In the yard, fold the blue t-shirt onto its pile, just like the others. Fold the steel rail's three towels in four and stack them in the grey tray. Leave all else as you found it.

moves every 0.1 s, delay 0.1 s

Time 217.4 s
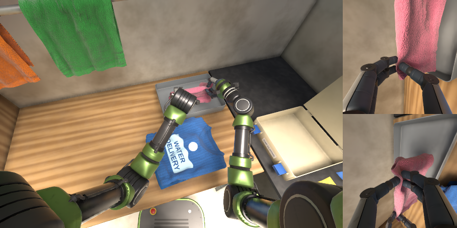C557 R548657393467566568530575441001t500493642i512511645m488511646e558654262 L509657382495545589503589455001t500506642i512488647m488489646e465648275 E500557

hold
hold
hold
hold
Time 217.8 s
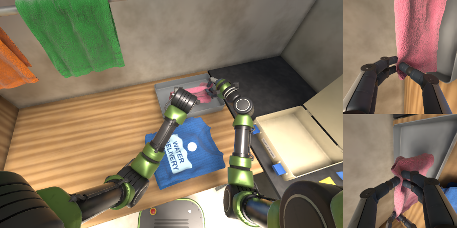C557 R548658393466566568530575441001t500493642i512511645m488511646e556654261 L508658382494545589503589455001t500506642i512488647m488489646e464648275 E500557

hold
hold
hold
hold
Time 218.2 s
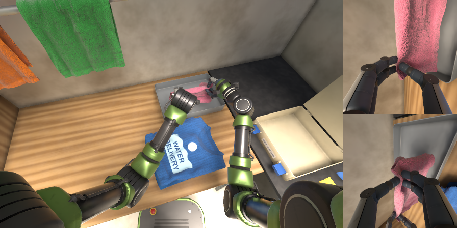C557 R548658393467566568530575441001t500493642i512511645m488511646e557654261 L508658382494545589503589455001t500506642i512488647m488489646e464648275 E500557

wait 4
R499499503 L499499503
R499499509 L499500509
R498500517 L498500517
R498501523 L498501523
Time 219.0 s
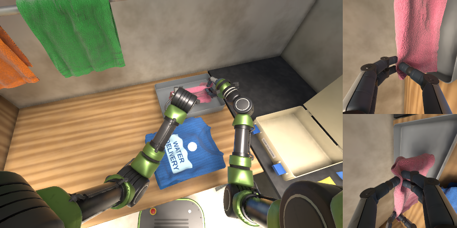C557 R548658394467566568530575441001t500493642i512511645m488511646e557653263 L508658383494545589503589455001t500506642i512488647m488489646e464648276 E500557

R498502526 L498501526
R499501527 L498502527
R499501528 L498501528
R499501528 L497502528
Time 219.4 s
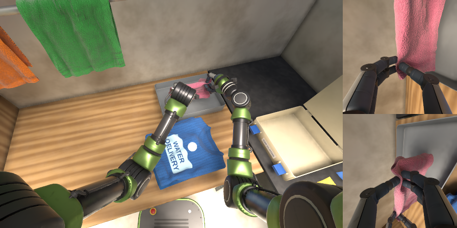C557 R547658402466566568530575441001t500493642i512511645m488511646e558652270 L508658391494545589503589455001t500506642i512488647m488489646e466645281 E500557

R498502528 L498501528
R497502528 L497502528
R497503528 L497503527
R497503528 L496503527
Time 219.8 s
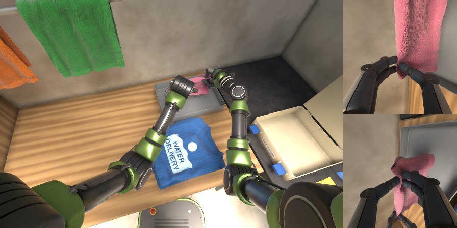C557 R547659411466566568530575441001t500493642i512511645m488511646e559649278 L508659400494545589503589455001t500506642i512488647m488489646e468642287 E500557

R496504527500500500500 L496504527
R496504527 L495504527
R494505527 L494505527
R494505526 L493506526
